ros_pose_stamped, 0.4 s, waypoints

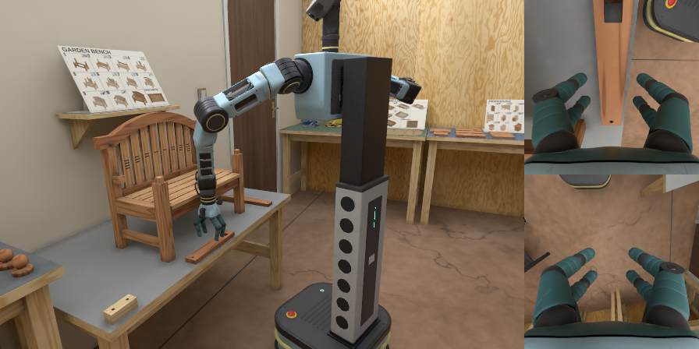R 215 -471 495, 0 0 -100, 100 -1 0, 44, tips 19 -30 131, 19 30 131, -19 30 131, -19 -30 131. L 334 390 62, 0 0 -100, -96 -28 0, 66, tips 19 41 131, 19 -41 131, -19 -40 131, -19 41 131. Base. Camera -678 1105 648, 68 -68 -27, -71 -70 -3
right_pose: {position: {x: 0.2146, y: -0.4706, z: 0.4953}, orientation: {x: -0.709, y: -0.705, z: -0.001, w: 0.000}}
right_gripper: {position: 0.0440}
right_thumb: {thumb_x: 0.0189, thumb_y: -0.0297, thumb_z: 0.1306}
right_index: {index_x: 0.0186, index_y: 0.0305, index_z: 0.1310}
right_middle: {middle_x: -0.0186, middle_y: 0.0299, middle_z: 0.1310}
right_ring: {ring_x: -0.0186, ring_y: -0.0300, ring_z: 0.1309}
left_pose: {position: {x: 0.3343, y: 0.3899, z: 0.0622}, orientation: {x: 0.801, y: -0.598, z: 0.000, w: 0.000}}
left_gripper: {position: 0.0656}
left_thumb: {thumb_x: 0.0189, thumb_y: 0.0410, thumb_z: 0.1311}
left_index: {index_x: 0.0186, index_y: -0.0408, index_z: 0.1314}
left_middle: {middle_x: -0.0186, middle_y: -0.0403, middle_z: 0.1311}
left_ring: {ring_x: -0.0186, ring_y: 0.0408, ring_z: 0.1310}
base: {forward: 0.0000, left: 0.0000, turn_left: 0.000}

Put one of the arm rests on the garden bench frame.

right_pose: {position: {x: 0.2149, y: -0.4705, z: 0.4953}, orientation: {x: -0.709, y: -0.705, z: -0.001, w: 0.000}}
right_gripper: {position: 0.0441}
right_thumb: {thumb_x: 0.0189, thumb_y: -0.0298, thumb_z: 0.1306}
right_middle: {middle_x: -0.0186, middle_y: 0.0298, middle_z: 0.1310}
right_ring: {ring_x: -0.0186, ring_y: -0.0294, ring_z: 0.1309}
left_pose: {position: {x: 0.3330, y: 0.3891, z: 0.0194}, orientation: {x: 0.801, y: -0.599, z: 0.000, w: 0.000}}
left_gripper: {position: 0.0655}
left_thumb: {thumb_x: 0.0189, thumb_y: 0.0402, thumb_z: 0.1316}
left_index: {index_x: 0.0186, index_y: -0.0407, index_z: 0.1314}
left_ring: {ring_x: -0.0186, ring_y: 0.0404, ring_z: 0.1311}
base: {forward: 0.0000, left: 0.0002, turn_left: 0.000}
